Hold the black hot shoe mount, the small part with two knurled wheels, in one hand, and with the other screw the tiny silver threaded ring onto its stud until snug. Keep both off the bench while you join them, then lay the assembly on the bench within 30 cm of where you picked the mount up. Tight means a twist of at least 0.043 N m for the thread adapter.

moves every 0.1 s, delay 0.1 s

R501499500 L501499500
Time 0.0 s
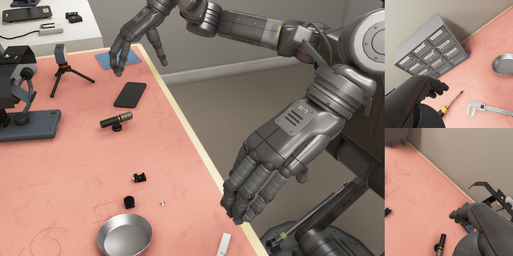C536 R470599447500600500409500458096t515488623i521606624m504606625r487607622l472604602e510595520 L526589334500600500591500542096t515512623i521394624m504394625r487393622l472396602e609581316

hold
Li501500500r500511501l500502501
L501499501i502500500m501500500r500542494l502524507
Lm502500500r502564467l506554496
Li502500500r503552448l507562468
Lr502525453l504539454
Lr501504475l502512462
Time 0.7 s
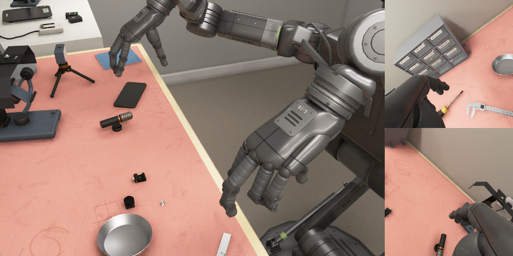C536 R470599447500600500409500458096t515488623i521606624m504606625r487607622l472604602e510595520 L526589334500600500591500542096t515512623i523395624m506394625r489456592l477449599e609582316

hold
R501499501 Lr500499497
Rm500498500 Ll500500498
Ri498500500m500481499r500489501l500498501
Ri496500500m500456485r500458494l502476507
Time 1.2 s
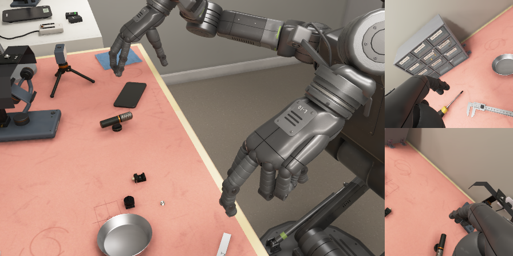C536 R470599447500600500409500458096t515488623i521606624m504601625r487605622l472604603e510595520 L526589334500600500591500542096t515512623i524395624m506394625r490460566l478461560e609581316

Ri495500500m502444462r502436467l506446496
Rm502458456r503448447l507438468
Ri498500500m502481468r502475456l504461454
Rl502488462
Rm500498493
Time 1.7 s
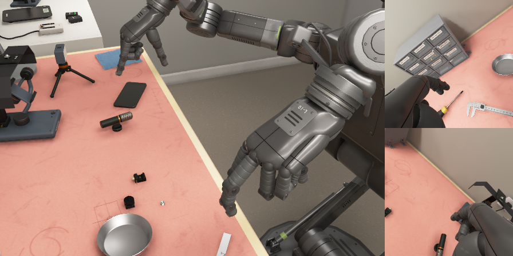C536 R470599447500600500409500458071t515488623i516604624m506544580r490539572l478538570e510595520 L526589334500600500591500542096t515512623i524395624m506394625r490459566l478461560e609581316

Ri499499500m500500495r500501495l501500494 Li500502501
R501500496500498500500t500506501i499494501 L500499501502500501500t500494501i500509501m500506500
R500502490500494500500t500511501i500489501l500500499 L499500501505499501500t500489501i500514501m500512500
R499506479499489501500t500512501i500486498 L497501501509499502500t500489501i500512500m500512500
R498510470499485501500t500511499i500487493 L495503502513499503500t500487500i500510499m500512500
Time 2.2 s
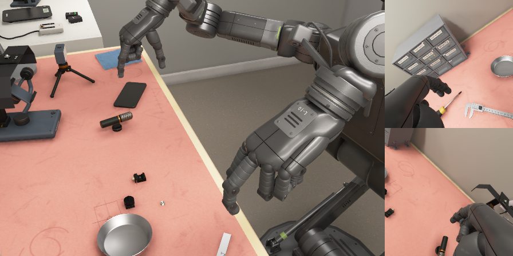C536 R470600445500600500412500453059t515496624i515596625m506544574r490540567l479539560e510595519 L526589334499600504590499543085t515504624i524406626m506402625r490459566l478461560e609582315

R498512464499482501500t500511494i500487486 L494504503517498504500t500487500i500511500m500512500
R498512462499480501500t500513486i501488485 L493504503518498505500t500487500i500512500m500512500
R498512462498480501500t500511484i501489490 L493504503519498505500t500487500i500513500m500512500
R498512462498480501500t501509488i501497496 L493504503519498505500t500489500i500507500m500512500
R498512462498480501500i500498499 L493504504519498504500t500491500i500505500m500505500
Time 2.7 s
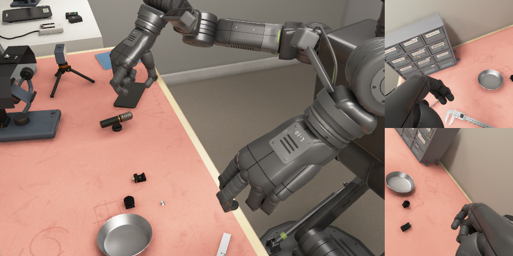C536 R468607424499600498434498425029t516516609i516575608m506544574r490540567l479539560e506600507 L521591337491593536589492544046t515484624i524425625m506422625r490459566l478461560e611589313

R498513462498480501500i500498500 L493505504518498504500t500498500i500503500m500505500
R498513463498480501500t500503499i500499499 L493505504518498504500t500498500
R498513463498480501500t500505499i501495499m500500499r500500498l500500499 L493505504519498505500t500497499i500502499m500504499l501500499
R498514464499480501500t500502500i500499500m501500500r500500499l501500500 L493505504519498505500t501488498i499506499m500507498r500500497l501500497e506514497
R498517465499481501500t500502499i500496499m500500499l500500499 L492506504518497504500t500498500i500501500m500501500r500501500l501500500e505513498
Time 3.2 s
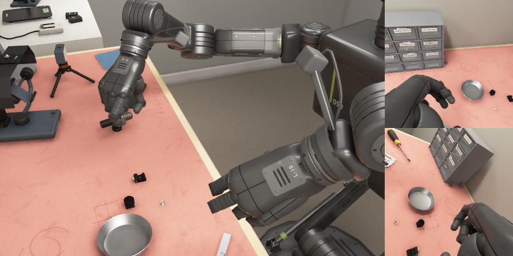C536 R467613407500600495460496408022t516521606i517572607m506544574r490540566l478539559e505603495 L517593339483578560589485544036t515479624i524428625m506428625r490459566l479461560e612595312

R498521467498480501500t501507498i501492497m500500497r500500497l500501498 L492506505518497504500t500493499i500504500m500503500r500500499l500500499e505514498
R498524469498480501500t500499500i500499500m500500501r500500501l500500501 L492506506519498505500t499506501i500497501m501497501r500500502l500500501
R498528473498480501500t500499501i499503501m500500501r500500501l500500501 L493506506519498505500l500500501
R498529477498480501500 L493505505518498505500r500500501
R499534483499483501500 L493505506518498504500
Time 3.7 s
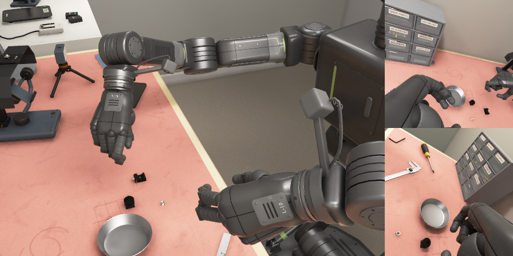C536 R466627390501600493497493400021t516522606i517571607m506544574r490540566l478539559e506607476 L512596342475551582588478541035t515478624i523428626m507428625r490460566l479461560e616605311

R499537487499487501500t500499500 L492506507519498504500
R500533492499492501500 L492506507519498504500
R500525496 L492507507518498505500
R501514499 L492506507518498505500
L492507508518498505500
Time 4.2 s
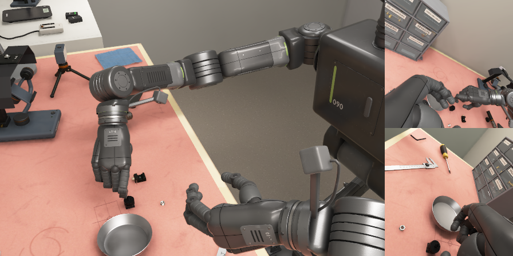C536 R465641385501600492510492401022t516521606i517572607m506544574r490540566l478539559e508613470 L508598345469521593589472536036t515479624i523428626m507428625r490460566l479461560e617614311

R500500501 L492506507519498504500
L492506507519498504500
L492506507518498504500e498520505
L492506508518498505500e497521506
L493505507515498504500
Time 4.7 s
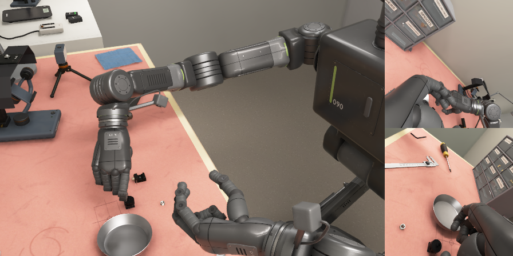C536 R465642385501600492510492401022t516521606i517572607m506544574r490540566l478539559e508613469 L504600348466491594590469530036t515479624i523428626m507428625r490460566l479461560e617623313

L495504505511499503500
L498501503506499502500
hold
L501498502501500500500
hold
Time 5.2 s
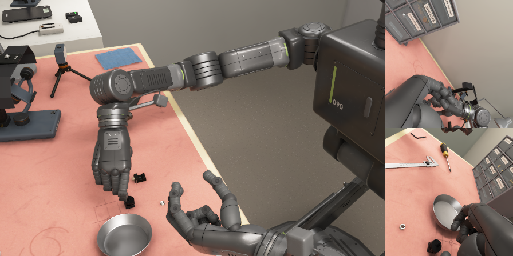C536 R465642385501600492510492401022t516521606i517572607m506544574r490540566l478539559e508613469 L502602349465477591591468528036t515479624i523428626m507428625r490460566l479461560e617629315

L500499502
hold
hold
R502498502e499496501 L501498502
R502498503 L501497503
hold
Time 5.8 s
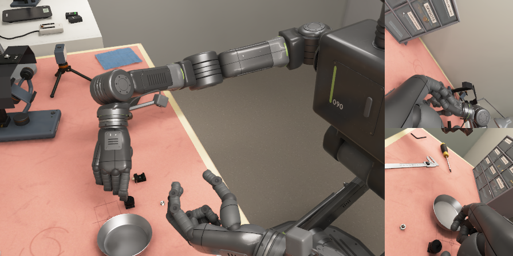C536 R465641385501600492510492401022t516521606i517572607m506544574r490540566l478539559e508612470 L502602349465477591591468527036t515479624i523428626m507428625r490460566l479461560e617629315

R501499502
hold
hold
R501499501500503500500
R501500501500506500500
R501501502500512500500
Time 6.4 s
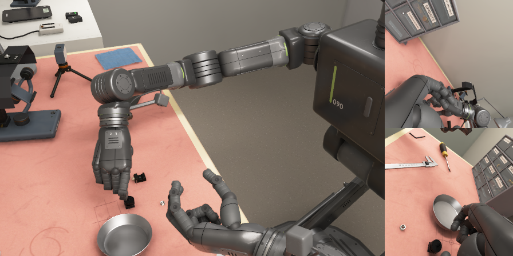C536 R465641385501600492507492401022t516521606i517572607m506544574r490540566l478539559e508613471 L502601349465477591591468527036t515479624i523428626m507428625r490460566l479461560e616629315

R501501502500516500500
R501501502500519500500
R501502501500521500500
R501502501500521500500
R501501502499521500500
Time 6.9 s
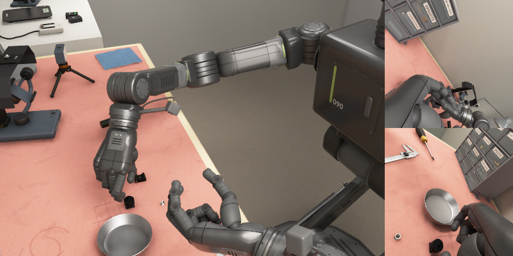C536 R465643385498600493477493403022t516521606i517572607m506544574r490540566l478539559e507616477 L502601349465477591591468527036t515479624i523428626m507428625r490460566l479461560e616629315

R501501501499520500500
R500502501500521500500
R501502501500521500500
R501502501500521500500
R501502501500520500500e500497497
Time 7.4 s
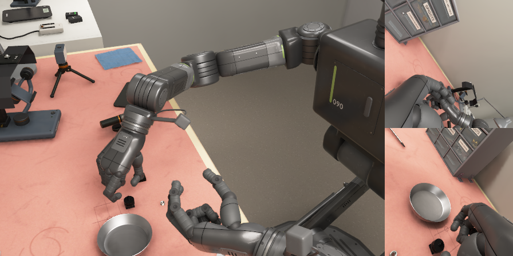C536 R465644386496600494442492419022t516521606i517572607m506544574r490540566l478539559e507617481 L502601349465477591591468527036t515479624i523428626m507428625r490460566l479461560e616629315

R501501501500520500500
R501500501500520500500
R501501501500519500500
R500501501500515500500
R500500501500511500500
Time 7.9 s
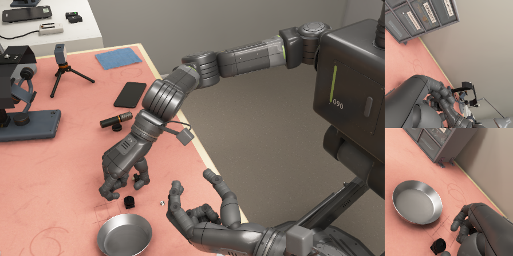C536 R465646386494600495419492441022t516521606i517572607m506544574r490540566l478539559e507616478 L502601349465477591591468527036t515479624i523428626m507428625r490460566l479461560e616629315

R501499501
R501499501500502500500
hold
hold
R500504502
R500510502
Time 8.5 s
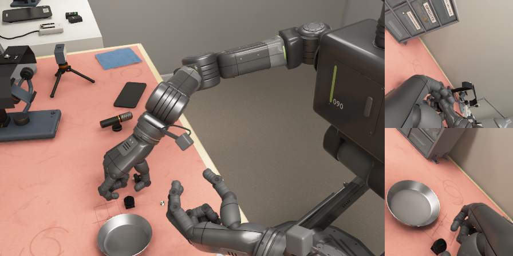C536 R465646385494600496416493445022t516521606i517572607m506544574r490540566l478539559e507616477 L502601349465477591591468527036t515479624i523428626m507428625r490460566l479461560e616629315

R500513502
R501511502
R501509502
R501507501
R500504501
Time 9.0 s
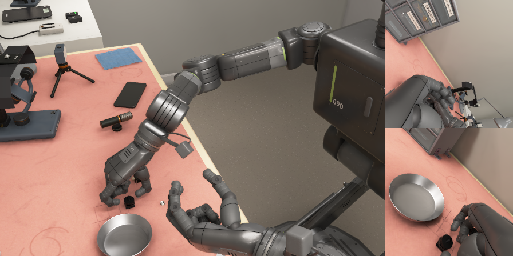C536 R465651386494600496417493445022t516521606i517572607m506544574r490540566l478539559e508619477 L502601349465477591591468527036t515479624i523428626m507428625r490460566l479461560e616629315

hold
hold
R501499501t500503500i500498500
Rt501505500i501495500
hold
Ri501495500
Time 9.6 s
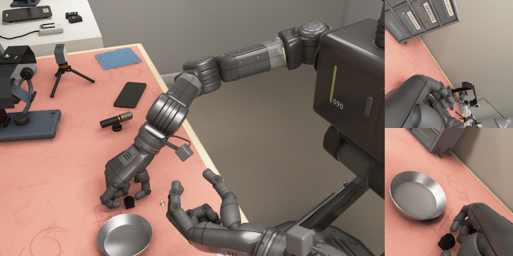C536 R465652386494600496417493445019t517523607i517570607m506544574r490540566l478539559e508620477 L502601349465477591591468527036t515479624i523428626m507428625r490460566l479461560e616629315

Rt500502500i500495501
hold
Rt500502500i500495500
Rt501503500i501494500
Rt500501500i500499499
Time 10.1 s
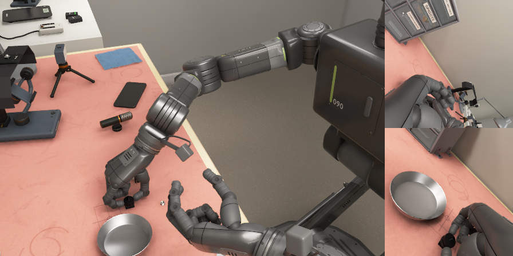C536 R465652386494600496417493445011t517527607i518563608m506544574r490540566l478539559e508620477 L502601349465477591591468527036t515479624i523428626m507428625r490460566l479461560e616629315

Rt500502499i501497498r500500499
Rt500505497i501495496m500500497r500500497l501500497
Rt500507496i501492496
Rt500506497m500500497r500500497
Rt500507497i501491497m500500497r500500497l501501498
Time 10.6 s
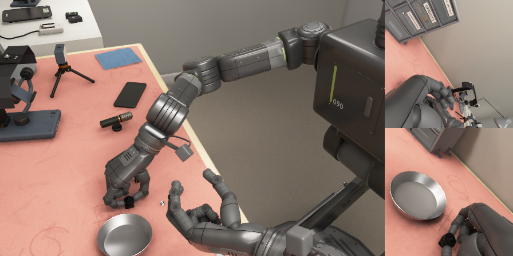C536 R465652386494600496417493445009t517529606i518562607m506544571r490540563l479539557e508620477 L502601349465477591591468527036t515479624i523428626m507428625r490460566l479461560e616629315

Rm500500497l501501498
Rm500500497r500500497l501501498
Ri502491496m500500497r500500497l500500498
hold
Rm500500497r500501497l500500498
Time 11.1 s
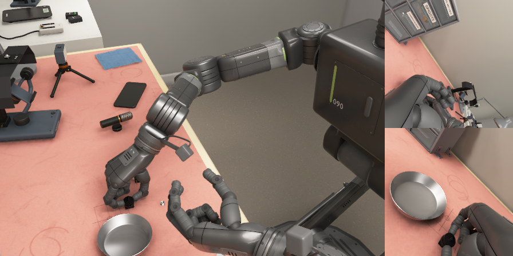C536 R465652386494600496417493445009t517530607i518562608m506544567r490540559l479540554e508620477 L502601349465477591591468527036t515479624i523428626m507428625r490460566l479461560e616629315

hold
hold
Rm500501498r500501499l500501499
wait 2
R501495502r499501499l500501499
R501490502
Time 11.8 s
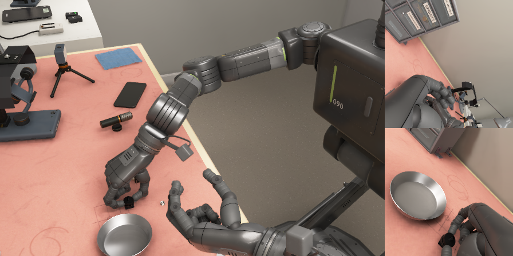C536 R465652386494600496417493445009t517530607i518562608m506545563r490542557l478541552e508620477 L502601349465477591591468527036t515479624i523428626m507428625r490460566l479461560e616629315

R500483501
R501480500
R503475500495497501500
R504473501490494501500e496496516
R505473501486491502500e497501523
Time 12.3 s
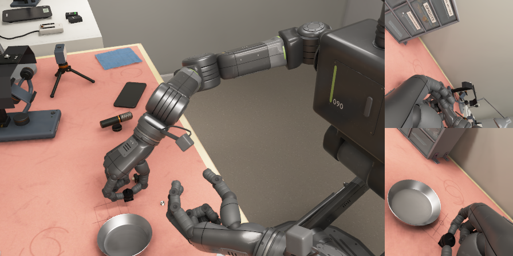C536 R466644385493599492418490444009t517530607i518562608m506545563r490542556l478542551e507617480 L502601349465477591591468527036t515479624i523428626m507428625r490460566l479461560e616629315

R507474499484490502500e498505522
R509475497482489502500e500509521
R510477497482489501500
R511476496482489502500
R512478495483489502500
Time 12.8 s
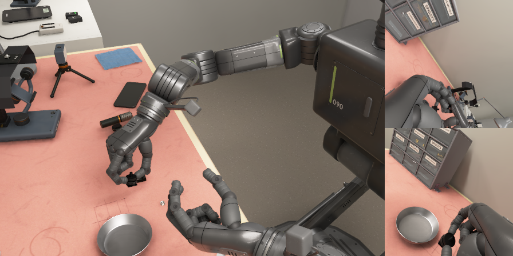C536 R469632383494594466428473436009t517530607i518562608m506545563r490542556l478542551e506620488 L502601349465477591591468527036t515479624i523428626m507428625r490460566l479461560e616629315

R512479494483489502500
R513479493483489501500
R514481493483489501500
R514481493482489502500
R514482492482489502500
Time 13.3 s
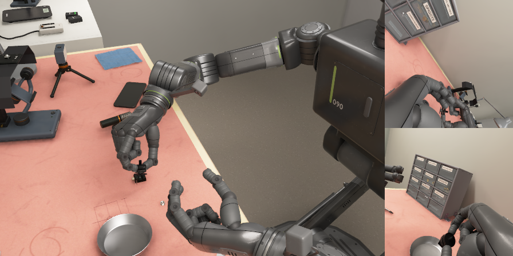C536 R476621378502578438443450435009t517530607i518562608m506545563r490542556l478542551e508627494 L502601349465477591591468527036t515479624i523428626m507428625r490460566l479461560e616629315

R514482491482489502500
R515481491483489502500
R515482491483489502500
R514482491483489502500
R514483490483489501500
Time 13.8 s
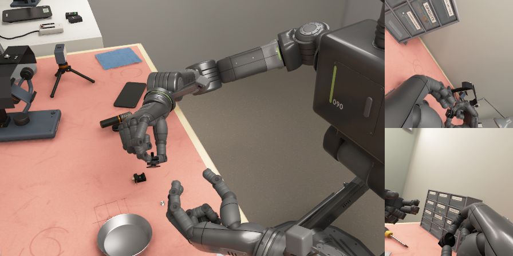C536 R483611372513557419456430444009t517530607i518562608m506545563r490542556l478542551e510633493 L502601349465477591591468527036t515479624i523428626m507428625r490460566l479461560e616629315

R514483489482489502500
R515484488482489502500
R515486487482489502500
R515486486482489502500
R515489484482489502500
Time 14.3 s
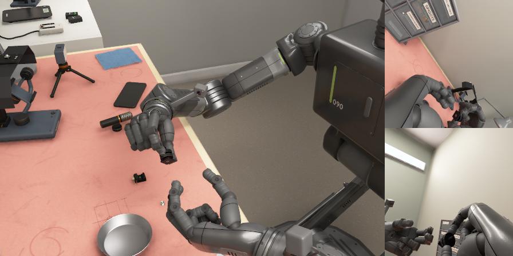C536 R491603366528532409468414460009t517530607i518562608m506545563r490542556l478542551e519646475 L502601349465477591591468527036t515479624i523428626m507428625r490460566l479461560e616629315

R514492483484490502500
R513495482488493502500
R511497484494496501500
R509499487e504496487
R506500491499500500500e500496494
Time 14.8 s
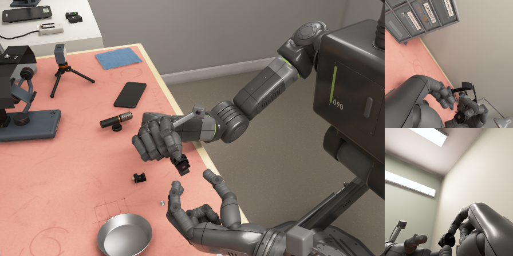C536 R497600357540514409474407474009t517530607i518562608m506545563r490542556l478542551e527649460 L502601349465477591591468527036t515479624i523428626m507428625r490460566l479461560e616629315

R503501495
R502500499
hold
hold
hold
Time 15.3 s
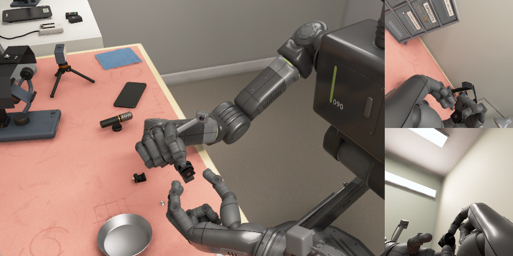C536 R498600354539514409474407475009t517530607i518562608m506545563r490542556l478542551e527648459 L502601349465477591591468527036t515479624i523428626m507428625r490460566l479461560e616629315

Rt501507496r500501500 L500498504501501497500
L499498506502502493500
L497498507503504488500
L497498508504505486500
L497497509503503489500
L497497509502502493500t500497500i500503500m500502500
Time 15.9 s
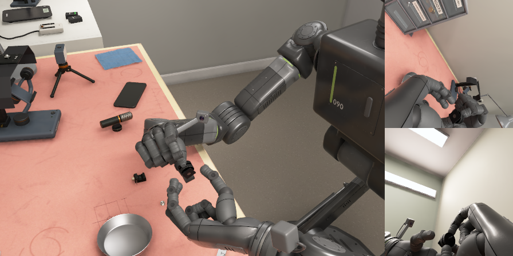C536 R498600355539514409474407475009t518530607i518562608m506545563r490543556l478542551e527648459 L500601352466478591586453520036t515479624i523428626m507428625r490460566l479461560e614623314

L498497508t500495500i500505500m500505500
L498498506i500506500
Lt500496500i500506500m500505500
L500498503t500496500i500506500m500505500
L501498502t500496500i500506500m500505500
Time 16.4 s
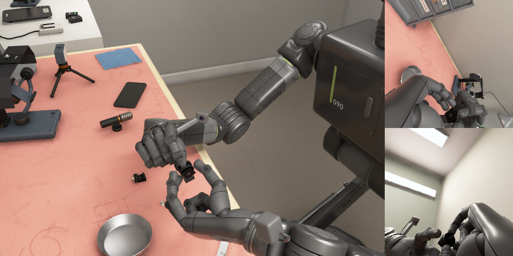C536 R498600355539514409474407475009t518530607i518562608m506545563r490543556l478542551e527648459 L499601354466478591584449519026t515474624i523434626m507433625r490460566l479461560e612623314

Lt500496500i500506500m500505500
Lt500501500i500506500m500505500
Li500501499m500505500
Lt501491498i499505498m499503499r500500499l500500499
Lt502480495i499508497m499505497r500500497l500500497
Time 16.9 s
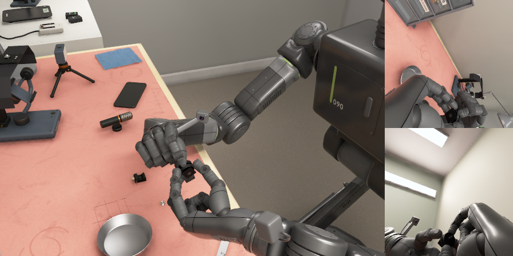C536 R499600355539514409474407475009t518530607i518562608m506545563r490543556l478542551e527648459 L499601354466478591584449519019t515474625i524440626m507440626r490460566l479461560e612622314

Lt502476493i498511497m499507496l501500497
Lt502482495i499509497m500506497r500500497
Li498511497m500508497r500500497l501499497
Li498511496
Lt502482494m499508496r500500497
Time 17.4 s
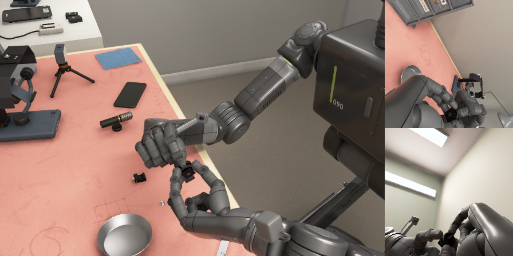C536 R498600355539514409474407475009t518530607i518562608m506545563r490543556l478542551e527648459 L499601354466478591584449519016t515470624i524440626m506439625r490460562l479460556e612622314

Lr500500497l500500498
Lt502481494l500500498
Rt500503498i500495498 Lt502480493i498511496m500508496r500499497l500500498
Rt499500500i500499500 Ll500499498
Rt500499500i500501500 Lt503479493m500509496
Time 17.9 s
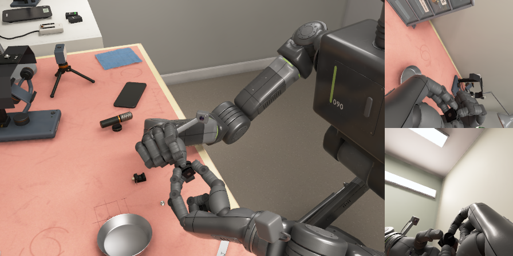C536 R498600355539514409474407475009t518530607i518562608m506545563r490543556l478542551e527648459 L499600354466478591584449519015t514470624i524441626m506440625r490460558l479460553e612622314

Rt500498500i501502500 Li497512496r500499499
Rt500497500i500502499 Ll500499499
Rt500497500i500503499 Lt503478493i497513495r499499499
Rt499493501i499506500m500499504r500498503l501498502
Rt499496499m500498507r500497504l500499503
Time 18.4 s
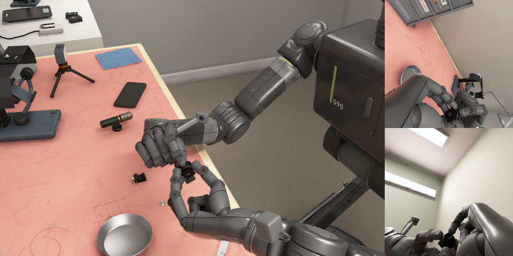C536 R498600355539514409474407475015t518526607i518566608m506545563r490543556l478542551e527648459 L499601354466478591584449519015t515470624i524440626m506440625r490458556l478458551e612623314

Rt499498499i499504500m500498508r500498506l501498506 Lt503478492m500510496r500499500
Rt499501499m500500506l500500504 Lt503477492
Rm500501504l500499502 Li498514495
Rm500501503r500500502l500500502 Lt503476491
R500498504r500500502
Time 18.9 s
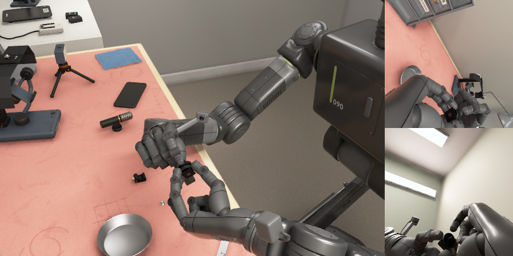C536 R498600355539514409474407475019t517523606i517571608m506543572r490540562l478540556e527648459 L499601354466478591584449519015t515470624i524440626m506440625r490457556l478458551e612623314

R498498508r500500502
R495497513r500500502l501500501
R494496516r500500502
R493496520503501501500l500500501
R492497523509503501500l500499501
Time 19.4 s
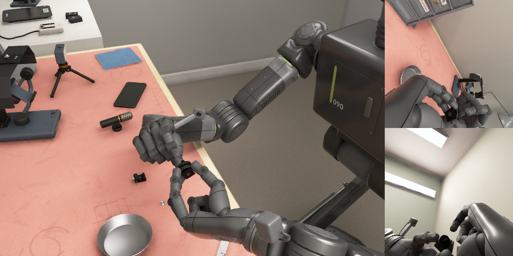C536 R497600358539514409474407475019t517523606i517571608m506544574r490540565l479540558e526649462 L499601354466478591584449519015t515469624i525440626m506439625r490457556l478458551e612622314

R490499526515505502500
R490502526518506502500
R491506525519507503500e475474548
R492510522519507503500e478471545
R493513520519507503500t500505500i500495500
